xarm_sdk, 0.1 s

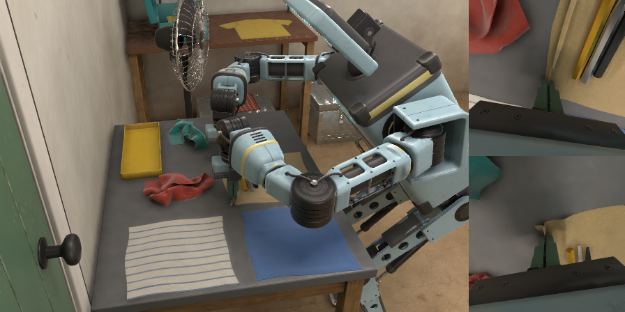R 533 -103 778, 2 0 -100, -100 0 -2, 2. L 538 89 777, 3 1 -100, -100 0 -3, 2. Base. Camera 692 1115 1554, -13 -84 -53, -99 17 -2
right.set_servo_cartesian([532.6, -103.0, 777.8, -178.8, 0.0, -89.8])
right.set_gripper_position(14)
left.set_servo_cartesian([537.8, 88.8, 777.5, -178.1, 0.5, -89.8])
left.set_gripper_position(15)
base.move(0.0, 0.0, 0.0)

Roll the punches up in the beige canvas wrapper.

right.set_servo_cartesian([528.0, -103.4, 786.7, -176.9, -0.3, -89.8])
right.set_gripper_position(22)
left.set_servo_cartesian([533.8, 89.2, 786.4, -176.6, 0.5, -89.8])
left.set_gripper_position(22)
base.move(0.0, 0.1, 0.0)
